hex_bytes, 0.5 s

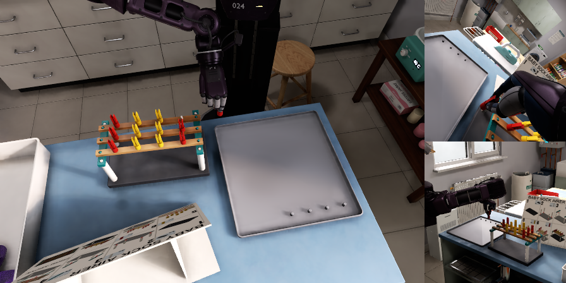R 2 601 488, 1 100 -5, 14 -5 -99, 0, tips 13 31 104, 13 47 106, 5 38 54, -8 35 48, -18 35 44. Base. Camera 809, -2 84 53, 100 3 0

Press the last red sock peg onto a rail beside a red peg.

3A66E78487F37EF8D2FFF800800800800800800800800800800800800800800800800800800
